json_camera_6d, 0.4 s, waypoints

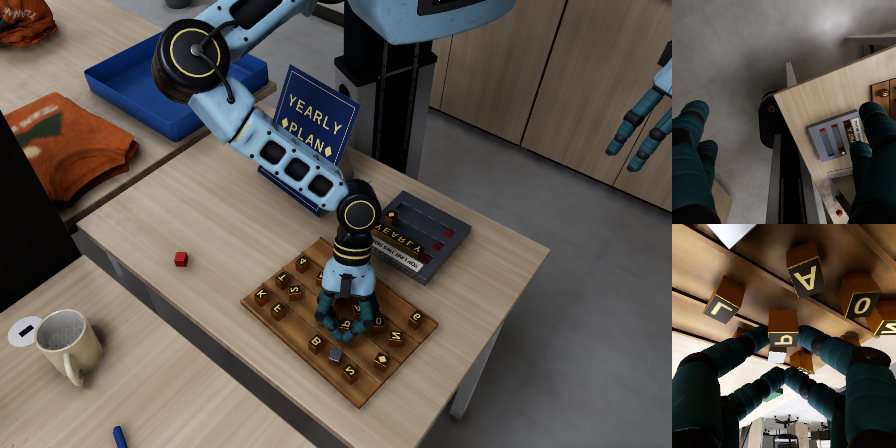R 14 174 898, -8 91 40, 98 14 -13, 16, tips 18 -16 130, 19 16 131, -19 6 127, -19 -5 127. L 442 -116 740, 0 66 75, -88 36 -31, 112, tips 19 66 131, 19 -66 131, -19 -66 131, -19 66 131. Base. Camera 836, 0 -67 -75
{"right": {"position": [0.014, 0.174, 0.898], "rotation": [0.171, -0.386, 0.906, 0.982, 0.139, -0.126], "gripper": 0.016, "thumb": [0.018, -0.016, 0.130], "index": [0.019, 0.016, 0.131], "middle": [-0.019, 0.006, 0.127], "ring": [-0.019, -0.005, 0.127]}, "left": {"position": [0.442, -0.116, 0.740], "rotation": [0.475, 0.657, -0.585, -0.880, 0.356, -0.314], "gripper": 0.112, "thumb": [0.019, 0.066, 0.131], "index": [0.019, -0.066, 0.131], "middle": [-0.019, -0.066, 0.131], "ring": [-0.019, 0.066, 0.131]}, "base": [0.000, 0.000, 0.000]}

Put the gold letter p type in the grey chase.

{"right": {"position": [0.034, 0.114, 0.918], "rotation": [0.560, -0.252, 0.789, 0.796, 0.428, -0.428], "gripper": 0.001, "thumb": [0.018, -0.002, 0.125], "index": [0.019, -0.005, 0.121], "middle": [-0.019, -0.005, 0.121], "ring": [-0.019, 0.005, 0.121]}, "left": {"position": [0.442, -0.116, 0.740], "rotation": [0.475, 0.657, -0.585, -0.880, 0.356, -0.315], "gripper": 0.112, "thumb": [0.019, 0.066, 0.131], "index": [0.019, -0.066, 0.131], "middle": [-0.019, -0.066, 0.131], "ring": [-0.019, 0.066, 0.131]}, "base": [0.000, 0.000, 0.000]}
